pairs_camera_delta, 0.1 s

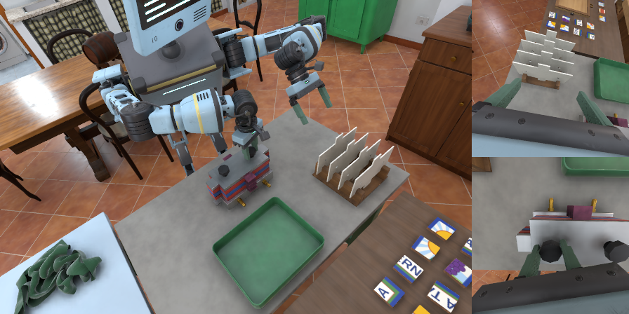R 54 -18 922, 14 66 73, -61 65 -47, 38. L 274 -151 873, 50 85 17, -78 53 -33, 110. Base. Camera 810, -14 -66 -73

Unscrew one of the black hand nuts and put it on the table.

R: position x=-3 y=+1 z=-2 rotation rx=-3.8 ry=-17.9 rz=-19.8 grip=-10 | L: position x=-1 y=+0 z=-1 rotation rx=+0.0 ry=+0.1 rz=+0.0 | base forward=+0 left=+0 turn_left=+0.0
